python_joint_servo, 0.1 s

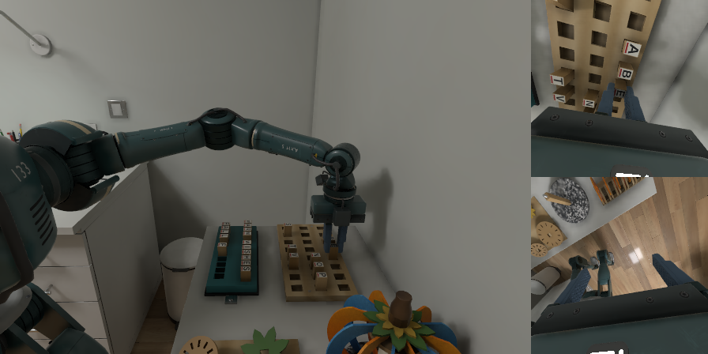R joints 163 57 -135 95 -55 108 -152, 373 -361 290, 0 0 -100, 0 -100 0, 110. L joints 103 40 -113 59 -73 82 -59, 589 347 32, 0 -1 -100, 97 26 0, 19. Torso joints 264. Base. Camera 564 -266 432, -20 91 -36, 97 22 1
right.servo_j([2.842, 0.989, -2.361, 1.651, -0.952, 1.885, -2.646])
right.gripper.move(0.110)
left.servo_j([1.795, 0.693, -1.974, 1.027, -1.280, 1.436, -1.033])
left.gripper.move(0.019)
torso.move(0.264)
base.move(0.000, 0.000, 0.000)

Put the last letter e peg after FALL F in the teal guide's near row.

right.servo_j([2.842, 0.990, -2.361, 1.652, -0.953, 1.885, -2.646])
left.servo_j([1.842, 0.691, -1.982, 1.025, -1.261, 1.474, -1.035])
left.gripper.move(0.010)
